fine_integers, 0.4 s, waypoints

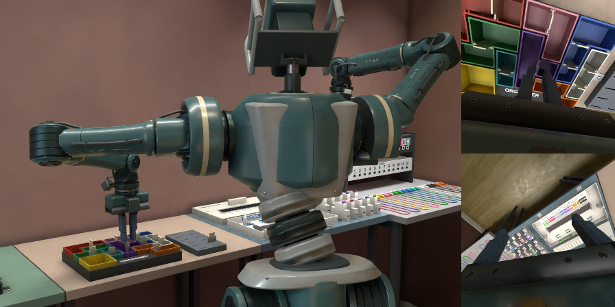R 385 -288 317, 0 0 -100, 0 100 0, 110. L 319 362 66, 0 -1 -100, 39 -92 1, 16. Base. Camera -1175 444 516, 96 -24 -15, -24 -97 0
38489,-28759,31677,-4,-31415,-7,11000,31913,36187,6561,30712,6298,38,1632,0,0,0

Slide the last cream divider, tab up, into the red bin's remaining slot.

38496,-28759,31664,-2,-31415,-4,11000,32969,30804,7773,29146,11512,-63,1632,2,2,-1
